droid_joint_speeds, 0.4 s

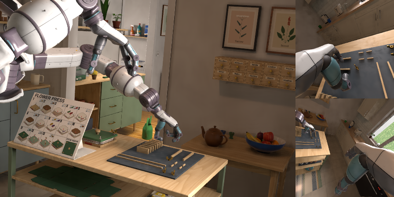R joints 96 105 -40 124 -79 88 -156, 392 -514 532, 1 -1 -100, 100 0 1, 119, tips 21 -14 152, 30 130 154, 6 130 155. L joints 110 24 -117 81 68 -39 54, 856 17 99, -1 0 -100, -94 33 1, 29, tips 24 -24 133, 25 -93 135, 9 -54 93. Torso joints 532. Base. Camera 69 -1783 687, 34 92 -18, 94 -33 8

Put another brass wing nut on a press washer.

[-0.01, 0.00, 0.00, 0.01, -0.01, 0.00, 0.01, 0.00, 0.000, 0.000, 0.000, 0.000, 0.000, 0.000, 0.000, 0.000, 0.000, -0.19, -0.23, 0.02, -0.20, -0.31, -0.21, 0.60, 0.76, 0.000, 0.000, 0.000, 0.000, 0.000, 0.000, 0.000, 0.000, 0.000, 0.003, 0.000, 0.000, 0.000]
